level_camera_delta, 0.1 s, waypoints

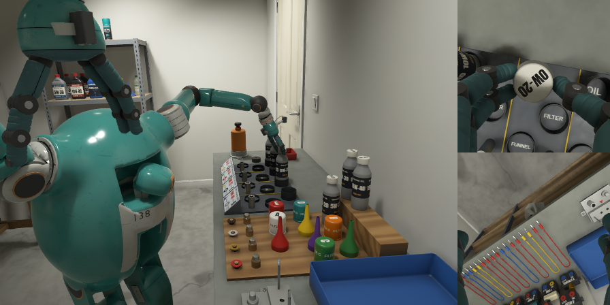R -180 80 359, 0 100 0, 50 0 86, 126, tips 0 -75 146, 12 74 147, -12 74 147. L 217 394 1303, 43 90 12, 19 4 -98, 33, tips 0 26 145, 12 -24 147, -12 -24 147. Base. Camera 572, -1 29 96, 100 4 0

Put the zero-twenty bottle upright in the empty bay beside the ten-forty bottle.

R499500501500500500500 L500500500500500500505t500503500i500497500m500497500 B500499500
